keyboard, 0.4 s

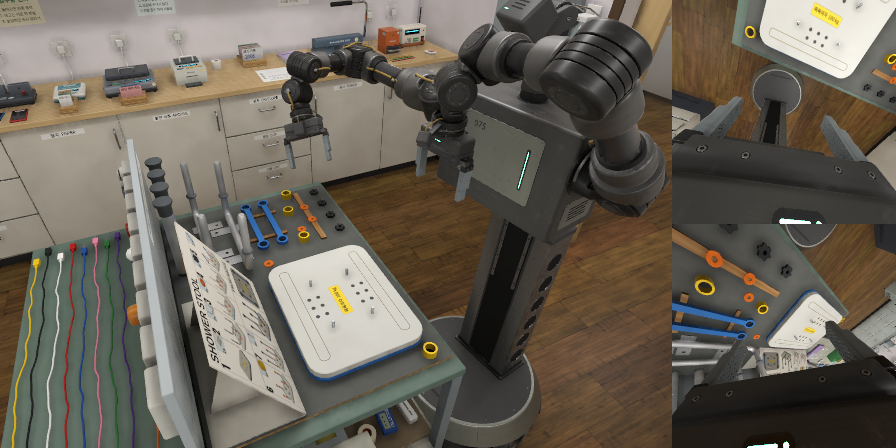R -82 652 1163, 18 81 -56, 93 -33 -17, 110. L 221 502 800, 0 100 0, -55 0 84, 110. Base. Camera 876, 0 61 79, 100 1 0

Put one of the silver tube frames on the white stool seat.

R> a1 f30 s69 k1 q23 j9
